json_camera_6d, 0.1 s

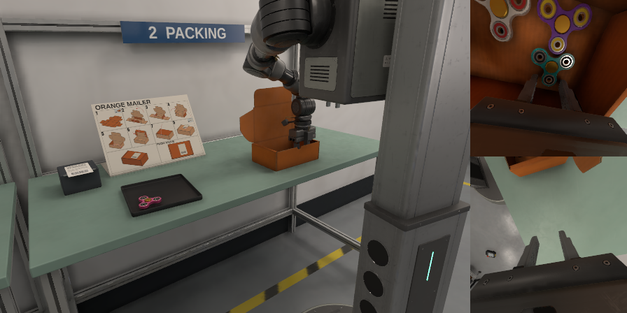R 439 -234 1334, 3 95 32, -54 -25 80, 41. L 279 -3 1249, 4 95 32, 83 -21 51, 43. Base. Camera 434, -3 -95 -32
{"right": {"position": [0.439, -0.234, 1.334], "rotation": [-0.839, 0.198, -0.508, -0.544, -0.253, 0.800], "gripper": 0.041}, "left": {"position": [0.279, -0.003, 1.249], "rotation": [-0.549, -0.251, 0.797, 0.835, -0.206, 0.511], "gripper": 0.043}, "base": [0.000, 0.000, 0.000]}

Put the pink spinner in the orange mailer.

{"right": {"position": [0.439, -0.234, 1.334], "rotation": [-0.839, 0.198, -0.508, -0.544, -0.253, 0.800], "gripper": 0.041}, "left": {"position": [0.279, -0.037, 1.234], "rotation": [-0.549, -0.251, 0.797, 0.835, -0.205, 0.511], "gripper": 0.043}, "base": [0.000, 0.000, 0.000]}
